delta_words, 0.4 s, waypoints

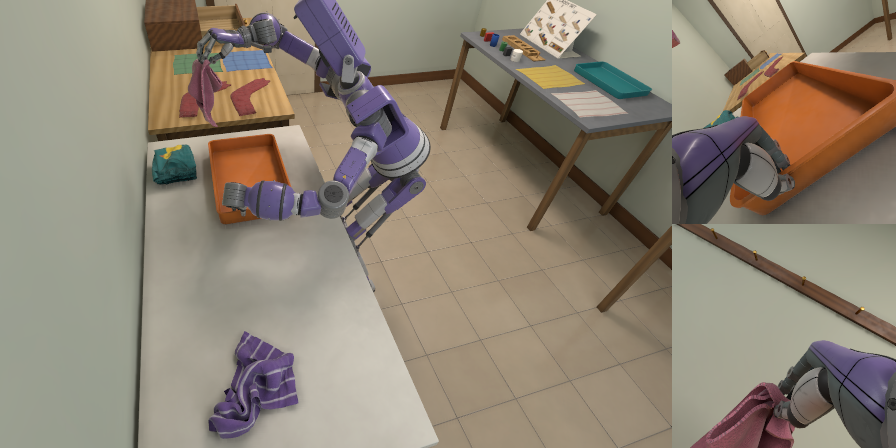R -386 563 1264, -64 67 -39, -57 -74 -35, 4, tips 13 37 124, 21 56 127, 2 57 127, -14 50 123. L -276 983 1014, -3 100 9, 26 10 -96, 0, tips 16 -41 124, 21 -55 126, 5 -56 125, -13 -57 121. Base. Camera 1034, 4 71 70, 100 -5 0

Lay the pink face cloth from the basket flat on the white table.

R right 0 tipaway 0 close 4t507535483i498474488m502486493r501497499 L right 7 away 61 tipaway 0t502485494i499509496m500503499r500500500 B500500500
